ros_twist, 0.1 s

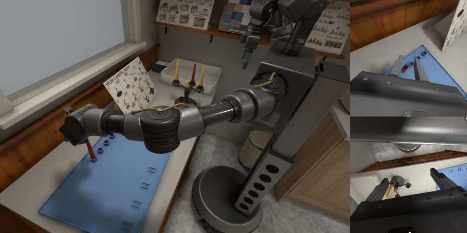R 210 15 462, 0 0 -100, -26 97 0, 110. L 653 599 197, 60 -38 -71, -53 -85 0, 29. Base. Camera 73 863 766, 37 -67 -64, -84 -54 8

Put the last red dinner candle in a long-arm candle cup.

right_twist: {linear: {x: 0.000, y: 0.000, z: 0.000}, angular: {x: 0.00, y: 0.00, z: 0.00}}
right_gripper: {position: 0.110}
left_twist: {linear: {x: -0.013, y: 0.000, z: -0.054}, angular: {x: 0.00, y: 0.00, z: 0.00}}
left_gripper: {position: 0.029}
cmd_vel: {linear: {x: 0.000, y: 0.000}, angular: {z: 0.00}}
